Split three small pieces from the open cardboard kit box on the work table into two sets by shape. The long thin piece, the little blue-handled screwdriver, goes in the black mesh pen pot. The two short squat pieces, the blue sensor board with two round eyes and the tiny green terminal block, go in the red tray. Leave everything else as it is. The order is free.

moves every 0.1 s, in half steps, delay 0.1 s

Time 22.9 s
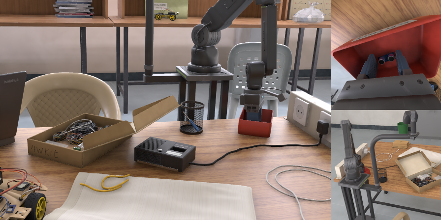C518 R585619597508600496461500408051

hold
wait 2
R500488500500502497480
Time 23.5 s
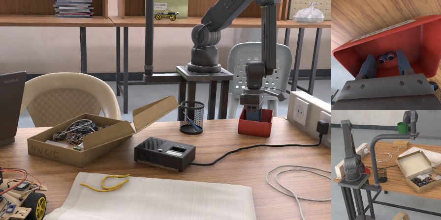C518 R586619597509600496460500408052

R493432493503510486500
R479418489502518485500
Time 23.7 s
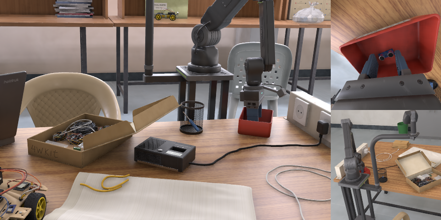C518 R585614596512599498459503409039

R464416484502524485500
R447424475501530486500
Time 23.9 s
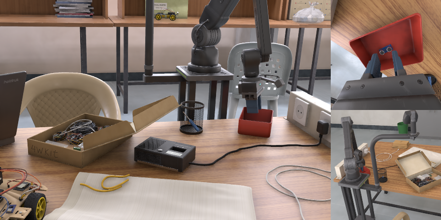C518 R584605595518598497454506412032

R436436469498534489500
R426448467498536491500
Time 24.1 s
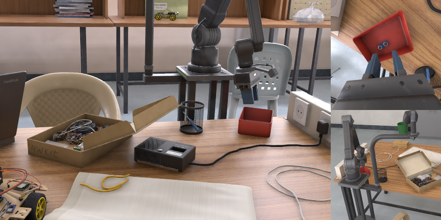C518 R577595592524597495443509419032

R424458467497538494500
R421466464496538496500
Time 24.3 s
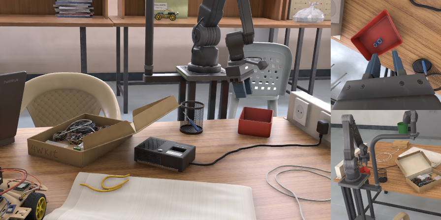C518 R571591590526596491435510424032

R419470463496538496500
R415474461496538498500
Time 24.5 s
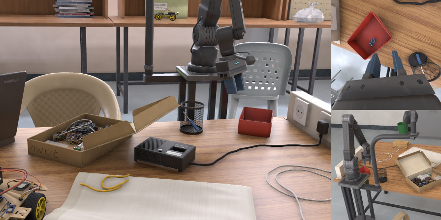C518 R563587586526596487426511434032

R414476460497540500500
R410478458496540501500
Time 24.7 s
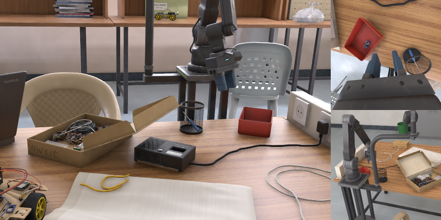C518 R554584582525595482418511444032

R406480456496538501500
R400484453496538501500
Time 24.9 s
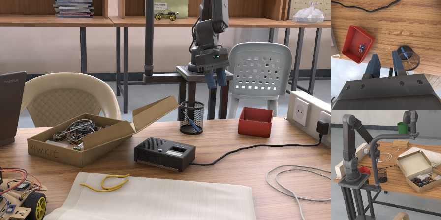C518 R543581577522595476409511460032

R397486453494536503500
R394488453496536504500
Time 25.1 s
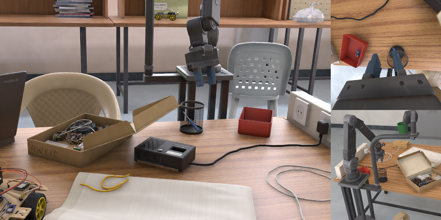C518 R535580573519594473406510469032

R392490453496534504500
R390494452496532504500
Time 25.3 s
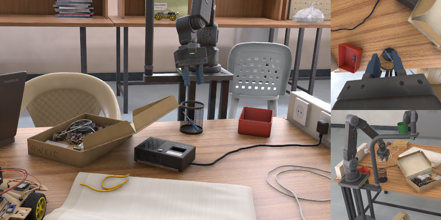C518 R522578567514594469402509484032

R390498452496530504500
R390500452497528506500
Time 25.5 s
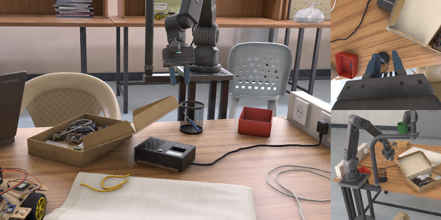C518 R513578564510594467401508492032

R390502452497526506500
R392506450497524506500
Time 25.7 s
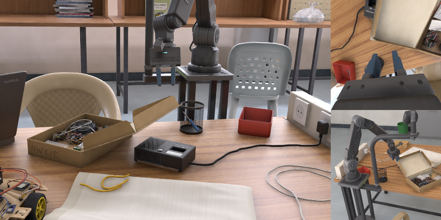C518 R502577559506593465400507502032

R392510450496524504500
R393514452496522504500
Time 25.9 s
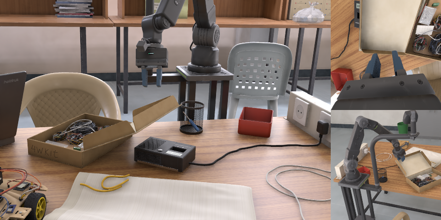C518 R491578554501593464401505510032

R394518450497520506500
R396524449497518506500
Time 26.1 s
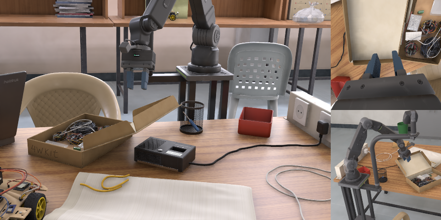C518 R480579549497593462402504518032

R397528450497518506500
R400536451497516506500
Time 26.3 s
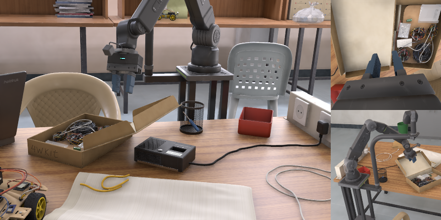C518 R469581544493592462403503524032

R406544451496514504500
R418552456496512504500
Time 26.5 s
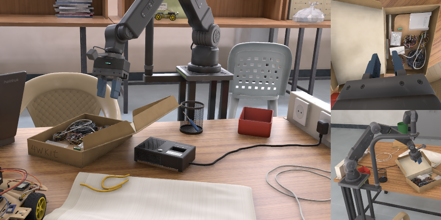C518 R456585537489592462405501531032

R432556462497510506500
R452552471
